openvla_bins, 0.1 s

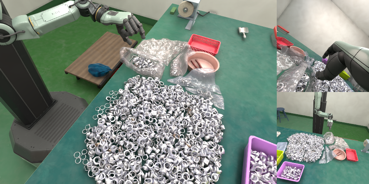R -13 -244 822, 54 72 44, 73 -14 -67, 40, tips 19 15 149, 19 97 150, 8 52 90, -14 48 80. Camera 649, 5 -64 -77

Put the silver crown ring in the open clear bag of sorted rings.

128 128 128 128 128 128 89 128 128 128 128 128 128 128 128 128 128 128 128
